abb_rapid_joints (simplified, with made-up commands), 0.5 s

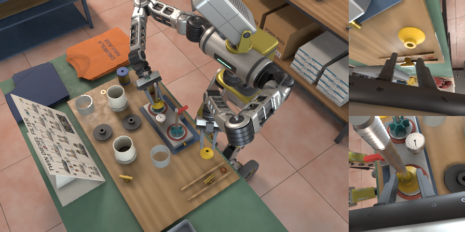R joints 92 82 -105 129 112 -47 132, 336 -177 106, 10 67 -74, 99 -15 0, 37. L joints 103 12 -121 135 -112 100 -14, 322 133 73, 49 42 -76, -66 75 -1, 38. Torso joints 343. Base. Camera 849 550 1262, -37 -43 -82, -74 67 -2
T_ROB_R: MoveAbsJ [92.5,81.8,-105.3,129.4,112.5,-46.8,132.2], v10, fine, tool0;
T_ROB_R: g_MoveTo 36.5;
T_ROB_L: MoveAbsJ [103.2,11.9,-120.6,135.4,-111.7,100.2,-14.1], v10, fine, tool0;
T_ROB_L: g_MoveTo 37.7;
Set_torso [342.8];
Set_base [0.0,0.0,0.0];

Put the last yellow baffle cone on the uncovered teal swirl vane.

T_ROB_R: MoveAbsJ [97.6,82.7,-99.3,130.5,117.0,-54.2,136.8], v100, fine, tool0;
T_ROB_L: MoveAbsJ [100.2,10.8,-123.4,133.3,-114.6,99.1,-13.1], v50, fine, tool0;
